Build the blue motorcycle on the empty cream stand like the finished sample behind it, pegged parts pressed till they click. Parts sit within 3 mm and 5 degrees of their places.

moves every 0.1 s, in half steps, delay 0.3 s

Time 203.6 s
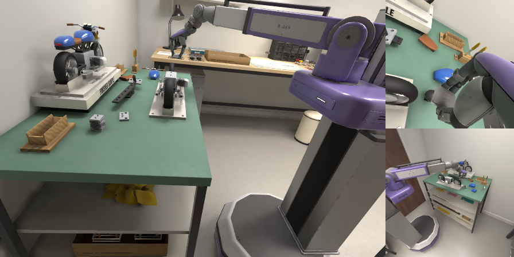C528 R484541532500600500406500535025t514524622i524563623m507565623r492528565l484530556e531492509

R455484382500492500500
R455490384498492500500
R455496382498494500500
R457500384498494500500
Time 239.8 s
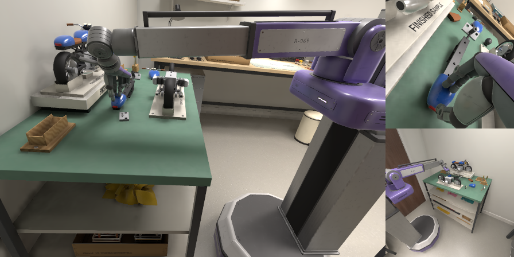C528 R437570434499600504503497600028t515525622i524568623m506568622r491532579l482532571e464518407

R502480510482500501500i501505500m500505502
R503472516478500501500i500501500m500503501
R503472518478500501500i500497500m500498500
R503472518478500501500m500496499
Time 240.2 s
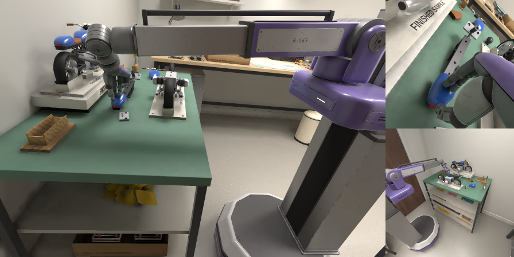C528 R437569433500600499503501600031t515525622i524572624m506571623r491532579l482532571e465516409

R503472516482500501500
R502470510488500500500m500498499
R502476506494500500500
R502486502
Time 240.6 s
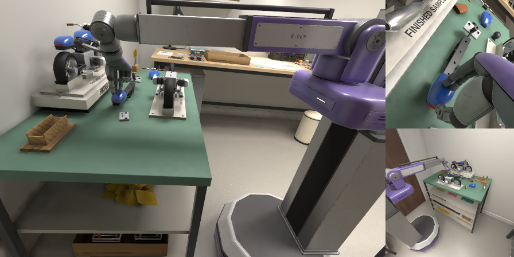C528 R437564436500599485503515599032t515525622i524571624m506572624r491532579l482532571e465508417

hold
hold
hold
hold
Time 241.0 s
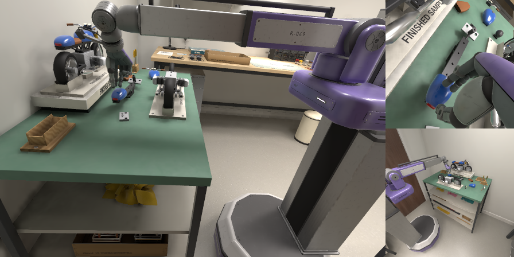C528 R437559437500598479503521598031t515525622i524570623m506570623r491532579l482532571e465503421

R504502502500498500500
R506508502
R504516500504498500500
R502522494508498502500
R502522488514500501500
R502520488518500499500
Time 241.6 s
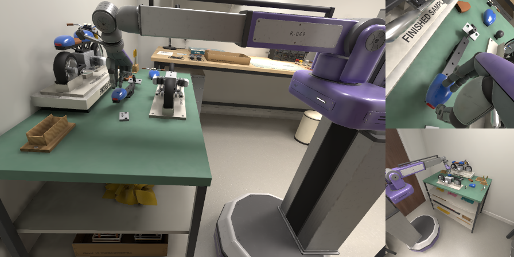C528 R437560437500598479502521598031t515525622i524570623m506570623r491532579l482532571e466504421

R501520486520500499500
R501522486520500499500
R502520492516500499500
R502520496510500500500
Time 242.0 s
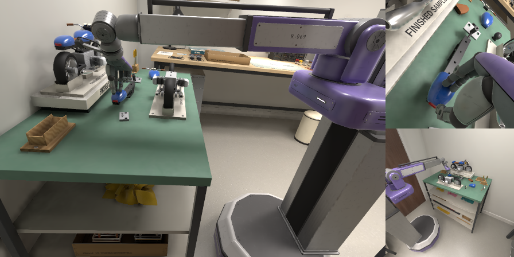C528 R437565435500599488501512599030t515525622i524570623m506570623r491532579l482532571e466510415

R504520500
R504524502
R502530502
R502536502i499501499
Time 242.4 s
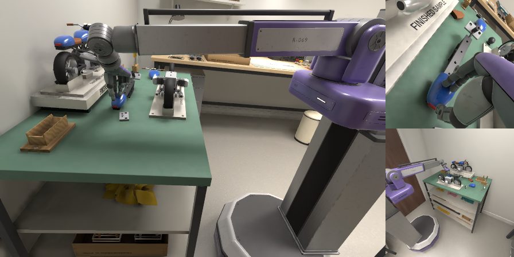C528 R437569434500600500501500600030t515525622i524570623m506570623r491532579l482532571e465516409

R502536502m500502500
hold
hold
hold
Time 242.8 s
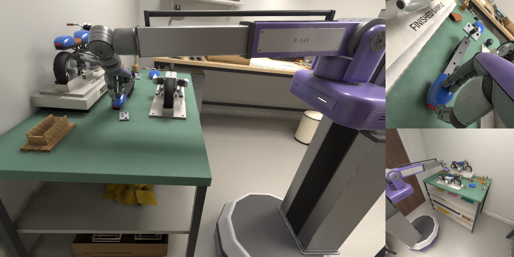C528 R437569434499600503501497600029t515525622i524569623m506569623r491532579l482532571e465517408

R502518500i498502501m500504502
R502502498
R502490504486502499500m500504502
R502478510480502499500
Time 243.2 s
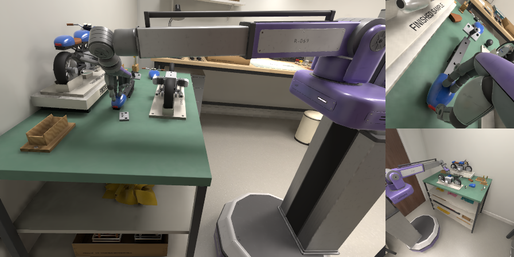C528 R437570434499600503501497600029t515525622i524569622m506568622r491532579l482532571e465518407

R503470518476500501500i501500500
R503468520476500501500i501499500m500499499
R503466520478500501500m500498499
R503462520482498501500
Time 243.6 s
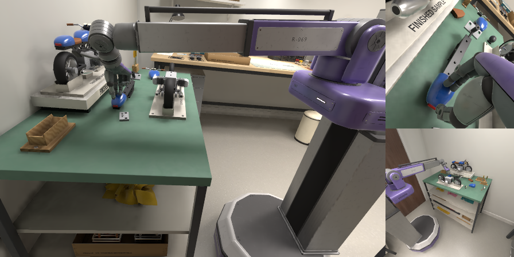C528 R437567434500600494502506600032t515525622i522571623m506572624r491532579l482532571e466514411

R505458530490490500500
R508456546498480502500t500498500i500502500m500501500
R511454574502470502500t500495500i500505500m500505500
R516454601504462504500t500493500i500507500m500507500
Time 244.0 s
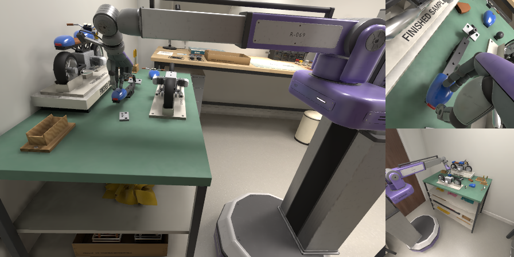C528 R437560438500598480500520598031t515525622i523570623m506571623r491532579l482532571e466505420

R521460615504458506500
R523468619504456506500
R525476623506456506500
R527482623506458506500
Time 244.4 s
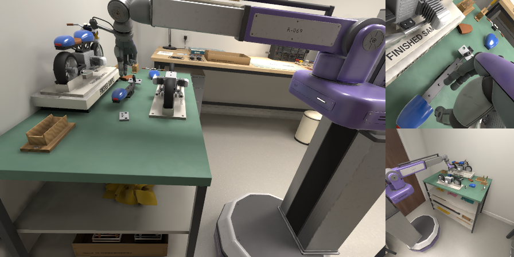C528 R439551454502598482478518596041t515520622i523576623m506576623r491532579l482532571e472497434

R531488623506458506500
R533494621506460506500
R537500623506460504500
R539504619506462504500
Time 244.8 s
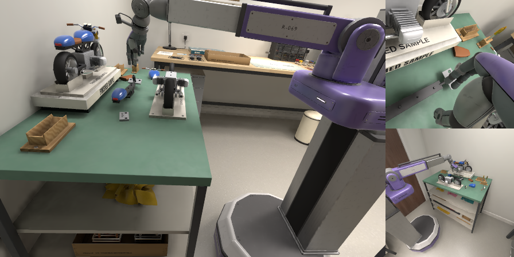C528 R444547480504599486449514585045t515518622i523577623m506578623r491532579l482532571e483494457

R543508616506462506500
R547512616506460506500
R553518612506460504500
R557524610506460504500
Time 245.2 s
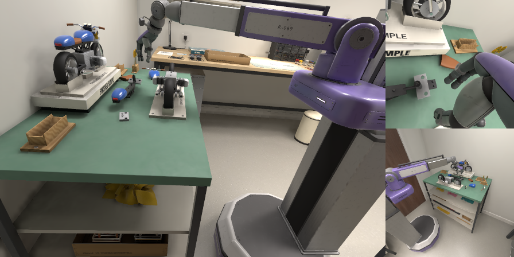C528 R451547505504599491426509567045t515518622i523577623m506578623r491532579l482532571e493495481

R560530602504462504500
R564536595504462506500
R565538581506464506500
R561538568506468504500
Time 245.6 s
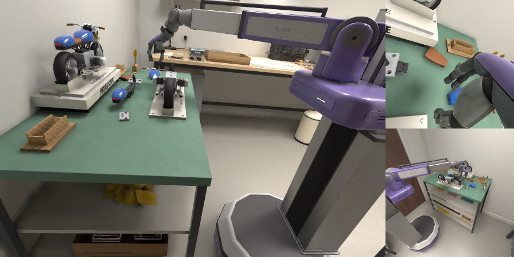C528 R461551529503600495410505544045t515518622i523577623m506578623r491532579l482532571e506499505

R548530546504476502500
R533522529502482500500
R519512513
hold
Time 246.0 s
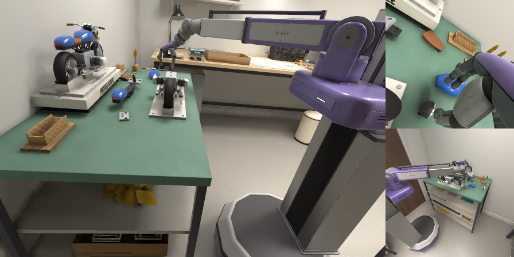C528 R473559545500600499402500521045t515518622i523577623m506578623r491532579l482532571e519507525

hold
hold
hold
hold
R500498498
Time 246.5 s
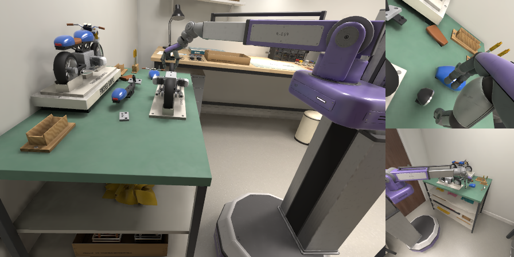C528 R476562548501600500401501515045t515518622i523577623m506578623r491532579l482532571e522509530

R500498496
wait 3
R496520490502500502500
R489540482
R487552481
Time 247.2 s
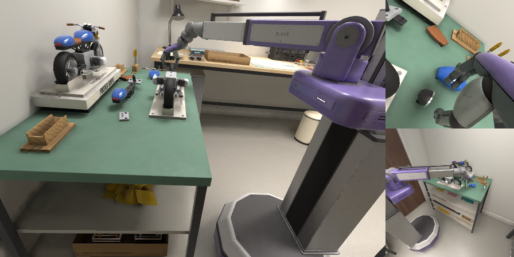C528 R476562547501600500401501515045t515518622i523577623m506578623r491532579l482532571e522509530

R491552484
R496544492
R500534496t500504500i500498500m500498500
R500518498t500507500i500495500m500495500
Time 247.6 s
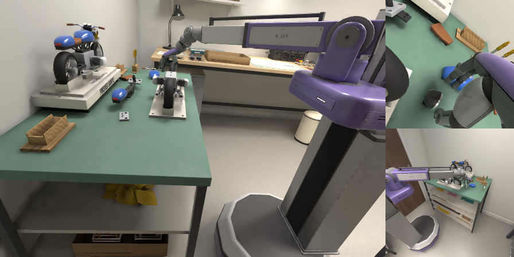C528 R474569545500600500401500515045t515518622i523577623m506578623r491532579l482532571e521516527

R502508498m500495500
Rt500505500i500495500m500495500
Rt500504500i500495500m500495500
Rt500499500i500495500m500499500
